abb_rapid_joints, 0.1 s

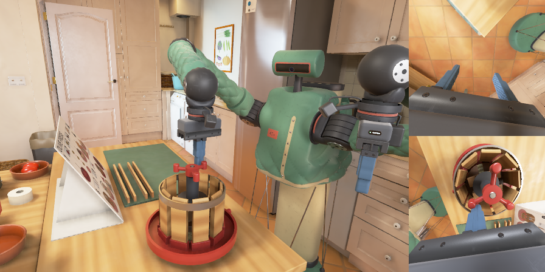R joints 126 8 -115 86 -52 76 -18, 757 158 213, 1 0 -100, 99 -12 1, 0. L joints 123 76 -98 111 106 -109 -33, 613 511 262, 0 0 -100, -94 -34 0, 76. Torso joints 545. Base. Camera 1151 673 476, -60 -75 -28, -79 62 2
T_ROB_R: MoveAbsJ [126.4,7.6,-115.5,86.1,-52.2,75.8,-17.6], vmax, fine, tool0;
T_ROB_R: g_MoveTo 0.0;
T_ROB_L: MoveAbsJ [123.2,76.5,-98.0,111.2,106.1,-109.4,-32.9], vmax, fine, tool0;
T_ROB_L: g_MoveTo 76.4;
Set_torso [545.0];
Set_base [0.0,0.0,0.0];

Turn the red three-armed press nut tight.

T_ROB_R: MoveAbsJ [125.0,3.3,-114.2,81.6,-51.6,76.9,-16.9], vmax, fine, tool0;
T_ROB_L: MoveAbsJ [123.1,76.4,-98.1,111.1,106.1,-109.3,-32.9], vmax, fine, tool0;
Set_base [-0.2,-0.1,0.0];
